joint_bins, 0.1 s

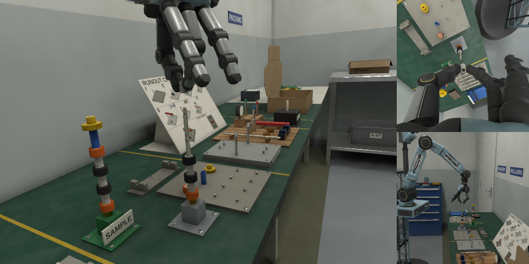R joints 10 18 36 117 -10 52 -139, 541 202 1049, -8 1 -100, -98 16 8, 9, tips 0 -16 175, 30 100 175, 0 16 177, -30 105 172. Torso joints 492. Camera 184 495 1079, 72 -64 -27, -68 -73 -7

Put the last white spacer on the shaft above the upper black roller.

127 130 127 129 126 125 129 0 128 128 128 128 128 128 128 128 128 128 128 128 128
